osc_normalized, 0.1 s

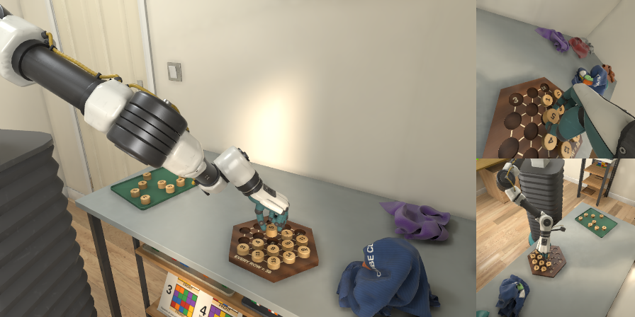R 226 -668 844, 0 0 -100, 12 -99 0, 16, tips 16 24 124, 15 65 125, 7 45 63, -10 43 56, -22 42 51. Base. Camera -492 -715 1359, 90 18 -40, 19 -98 -1

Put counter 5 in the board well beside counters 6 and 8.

[-0.003, -0.006, -0.012, 0.000, 0.000, 0.000, 0.98, 0.000, 0.000, 0.000, 0.000, 0.000, 0.000, 0.000, 0.000, 0.000, 0.000, 0.000, 0.000, 0.000, 0.000, 0.000, 0.000, 0.000, 0.000]
